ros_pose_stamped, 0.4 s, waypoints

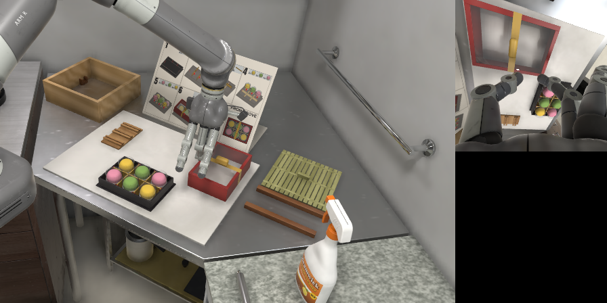R 563 -268 123, -9 -1 -100, -97 -21 9, 28, tips 0 -28 175, 30 121 161, 0 23 177, -30 123 159. Camera -260 -666 845, 73 29 -62, 45 -88 12
pose: {position: {x: 0.5625, y: -0.2679, z: 0.1226}, orientation: {x: 0.778, y: -0.626, z: -0.031, w: 0.033}}
gripper: {position: 0.0277}
thumb: {thumb_x: 0.0000, thumb_y: -0.0282, thumb_z: 0.1751}
index: {index_x: 0.0303, index_y: 0.1208, index_z: 0.1605}
middle: {middle_x: 0.0000, middle_y: 0.0229, middle_z: 0.1771}
ring: {ring_x: -0.0303, ring_y: 0.1229, ring_z: 0.1587}

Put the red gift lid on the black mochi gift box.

pose: {position: {x: 0.6085, y: -0.3094, z: 0.1158}, orientation: {x: 0.720, y: -0.692, z: -0.034, w: 0.033}}
gripper: {position: 0.0300}
thumb: {thumb_x: 0.0000, thumb_y: -0.0279, thumb_z: 0.1761}
index: {index_x: 0.0303, index_y: 0.1251, index_z: 0.1567}
middle: {middle_x: 0.0000, middle_y: 0.0258, middle_z: 0.1781}
ring: {ring_x: -0.0303, ring_y: 0.1253, ring_z: 0.1561}
